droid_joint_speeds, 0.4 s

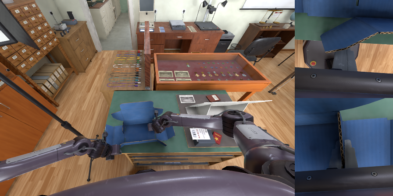R joints 48 33 -94 87 -35 -47 120, 461 -105 18, 38 0 -92, 1 -100 0, 3. L joints 39 58 -92 108 -32 -22 118, 311 149 32, 9 -34 -94, -1 -94 34, 0. Torso joints 881. Base. Camera 126 -8 787, 63 -8 -77, -12 -99 0

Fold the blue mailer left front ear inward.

[0.00, 0.00, 0.00, -0.01, 0.01, 0.01, 0.00, 0.97, 0.17, -0.03, 0.03, -0.28, -0.14, 0.29, -0.03, 1.00, 0.002, 0.000, 0.000, 0.000]
